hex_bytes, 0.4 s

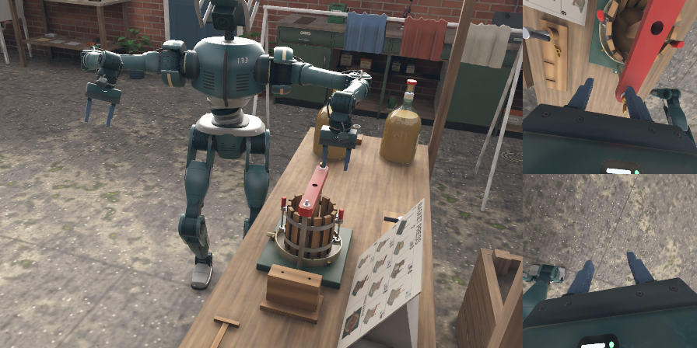R -540 593 1475, -20 92 -34, -89 -32 -32, 60. L 265 631 1289, 2 100 2, -97 1 26, 57. Base. Camera 913, 2 46 89, 100 -5 0

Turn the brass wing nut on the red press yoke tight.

80080080080080080074767290F80E80C80B76A795800800800
